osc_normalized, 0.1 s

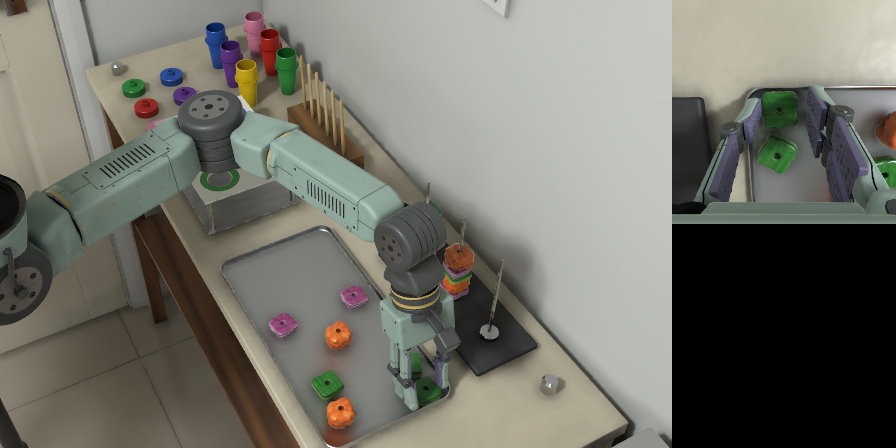R 744 -207 32, 5 -24 -97, -98 -18 0, 44. Base. Camera 421 -857 1049, 21 68 -70, 95 -30 -1

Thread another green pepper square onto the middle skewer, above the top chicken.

[0.003, 0.002, -0.003, 0.000, -0.001, 0.014, 0.26, 0.000, 0.000, 0.000]
